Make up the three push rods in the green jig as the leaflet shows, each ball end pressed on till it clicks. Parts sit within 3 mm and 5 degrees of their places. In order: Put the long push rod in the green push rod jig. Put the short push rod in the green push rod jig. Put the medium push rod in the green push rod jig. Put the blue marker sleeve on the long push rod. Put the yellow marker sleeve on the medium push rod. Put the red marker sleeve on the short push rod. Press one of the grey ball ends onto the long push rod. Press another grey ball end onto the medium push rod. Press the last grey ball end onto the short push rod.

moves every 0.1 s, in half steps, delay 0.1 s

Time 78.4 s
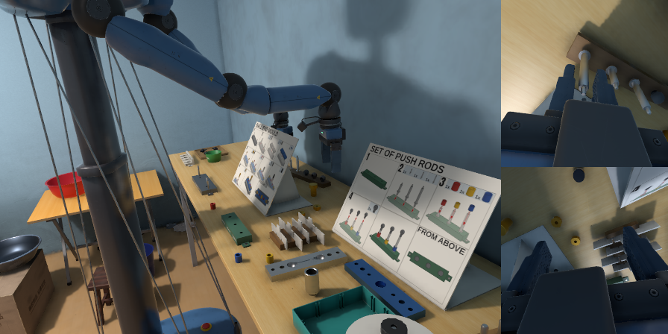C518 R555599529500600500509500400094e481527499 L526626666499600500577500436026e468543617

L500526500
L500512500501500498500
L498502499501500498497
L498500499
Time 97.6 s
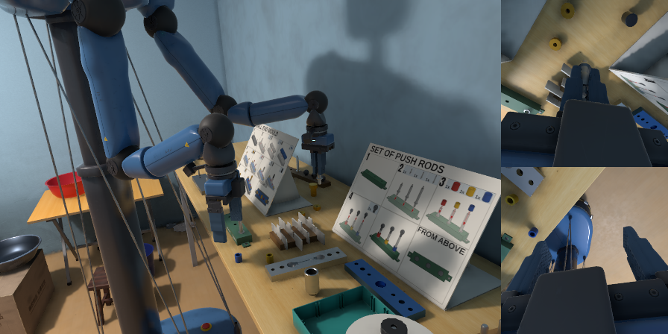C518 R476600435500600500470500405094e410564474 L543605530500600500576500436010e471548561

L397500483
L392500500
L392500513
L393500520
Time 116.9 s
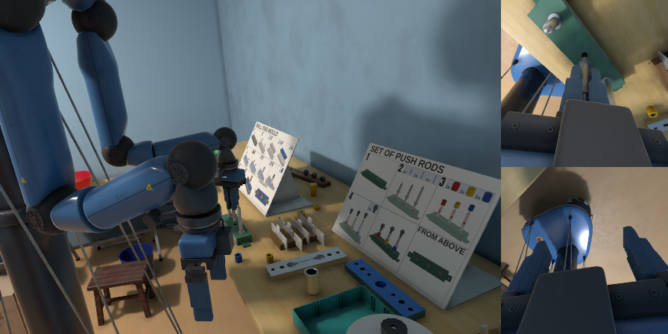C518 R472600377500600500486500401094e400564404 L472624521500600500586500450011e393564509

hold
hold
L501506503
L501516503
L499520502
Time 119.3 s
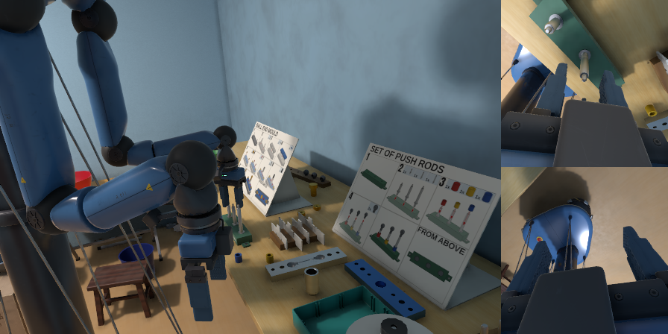C518 R472600377500600500486500401094e400564404 L472621521500600500586500450044e393564509

L502454459
L503478434
L504492413
L504498402
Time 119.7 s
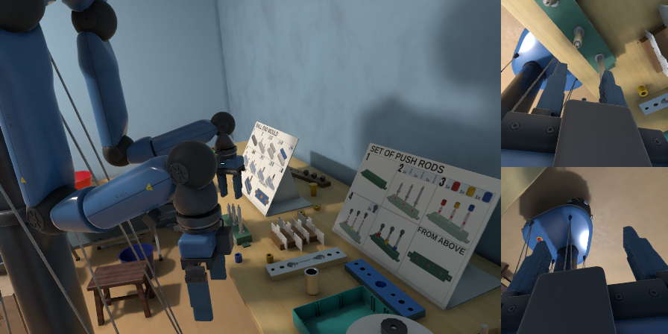C518 R472600377500600500486500401094e400564404 L473611510500600500586500450044e394564510

L505504400
L506512403
L505528409
L505542420
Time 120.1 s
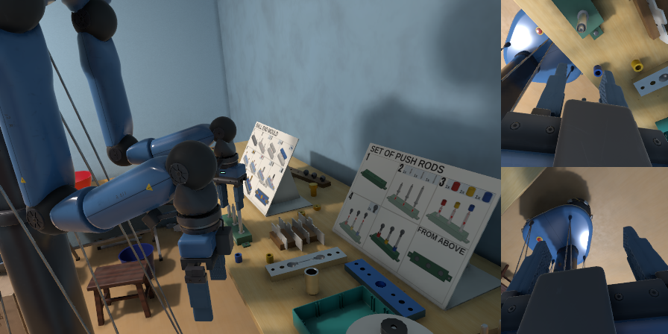C518 R472600377500600500486500401094e400564404 L474612490500600501586501450044e397564509

L504556441
L500568458
L500572474
L501570487
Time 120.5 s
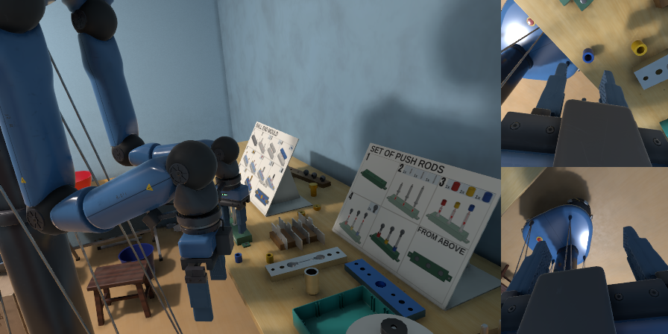C518 R472600377500600500486500401094e400564404 L475624476499600500586501450044e401564507

L500556496
L500538500
L500520500
hold
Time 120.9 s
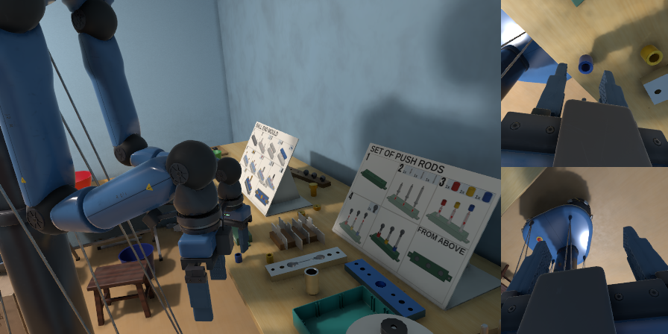C518 R472600377500600500486500401094e400564404 L475637475499600500586501450044e403563506

hold
hold
L502512501500502500500
L502524501500502500488
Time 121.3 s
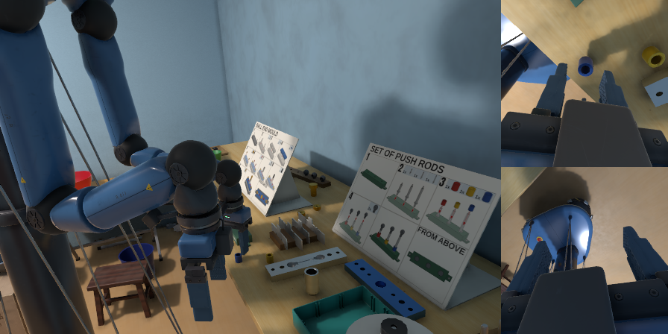C518 R472600377500600500486500401094e400564404 L475637475500600500586500450044e403563506

L502526501
L500520500501500498460
L500510500501500498460
L500504500500500500472
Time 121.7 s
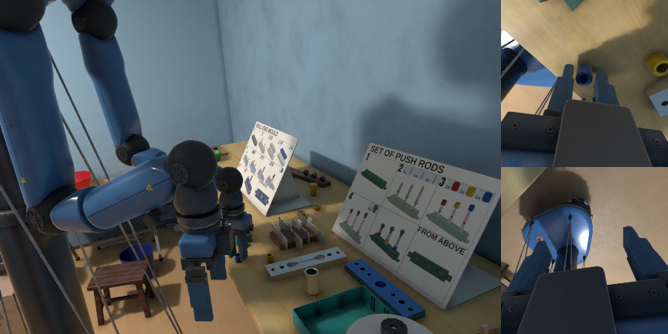C518 R472600377500600500486500401094e400564404 L475642475500600500586500449020e405563506

L500500500
hold
hold
L500480500
L500456500
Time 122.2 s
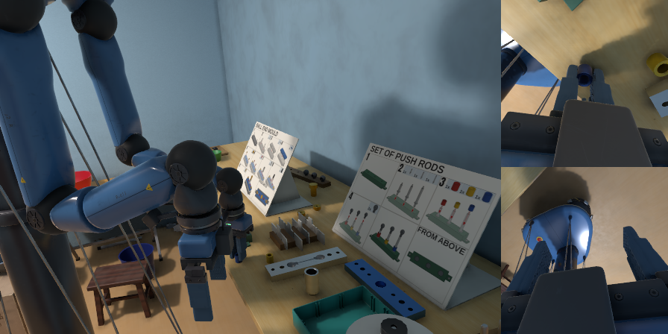C518 R472600377500600500486500401094e400564404 L475642475500600500586500449019e405563506

L500432500
L499412502
L500400504
L501398510
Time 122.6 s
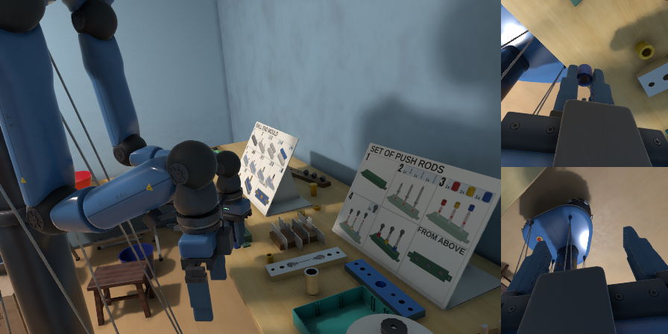C518 R472600377500600500486500401094e400564404 L475628475500600500586500449019e402563507

L502412532
L504430559
L505456583
L508480597500498500500
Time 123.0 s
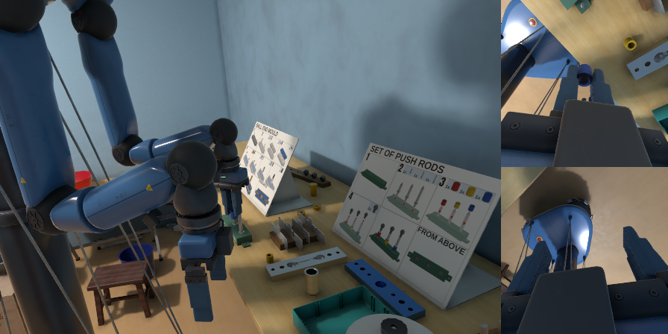C518 R472600377500600500486500401094e400564404 L476607484500600500586499449019e400564508

L508494594
L505500583
L505506557
L503512530
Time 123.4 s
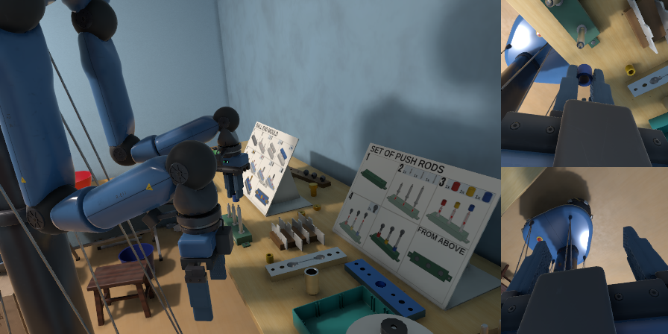C518 R472599377500600500486500401094e400564404 L477606502500600499586499450019e399564510

L502508513
hold
hold
L501512498
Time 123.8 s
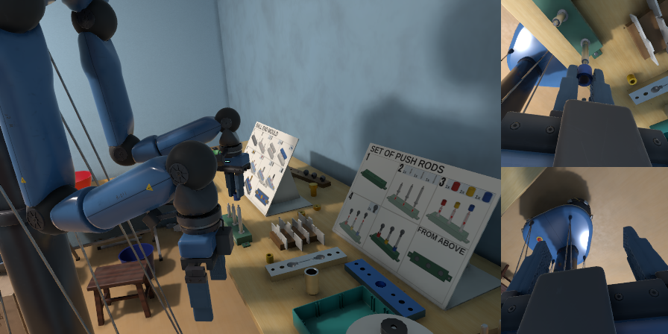C518 R472600377500600500486500401094e400564404 L477607506500600500586500450019e398564510

L501526498
L501532498
L501532498
L500536500
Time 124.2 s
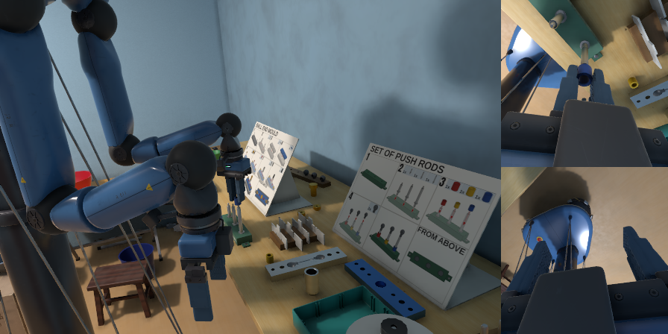C518 R472600377500600500486500401094e400564404 L477612505500600500586500450019e398564510

L499540502
L499546502
L500550500
L500552500502500501500
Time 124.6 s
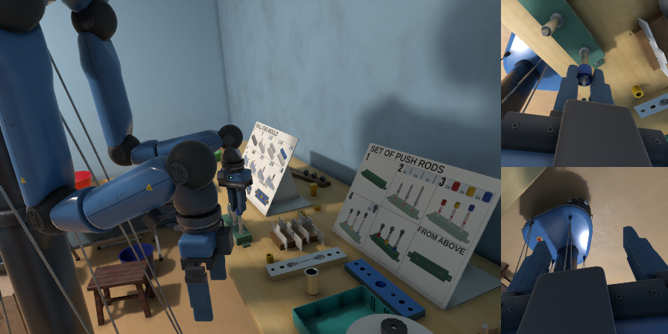C518 R472600377500600500486500401094e400564404 L477623506500600500586500450019e397564510

L500552500
L500544500
L500534500
L500518500
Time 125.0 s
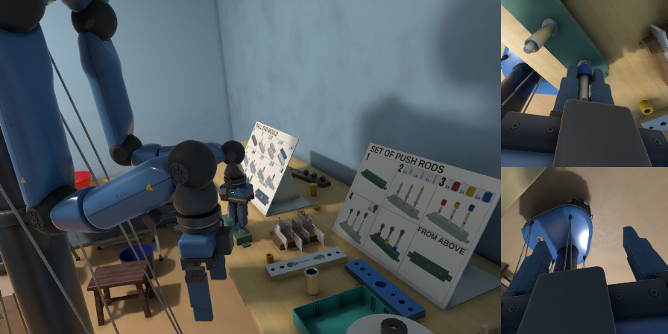C518 R472600377500600500486500401094e400564404 L477633506499600500586501450019e398564510

L500506500
hold
hold
L500500500500500500525
L500496500
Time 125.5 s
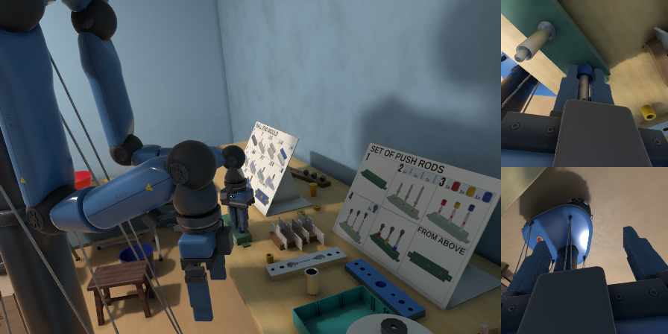C518 R472600377500600500486500401094e400564404 L477635506500600500586500450019e399564510

L500478500
L500460500
L500444500498500499500
L500436500
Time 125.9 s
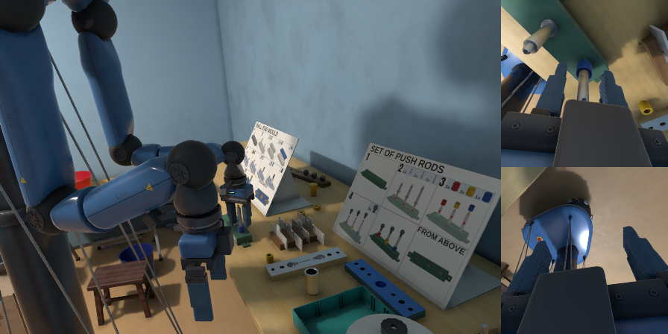C518 R472600377500600500486500401094e400564404 L477629505500600500586500450044e397564510

L500436500500496500500
L500442496500492500500
L508460484500484500500
L518478471500476500500
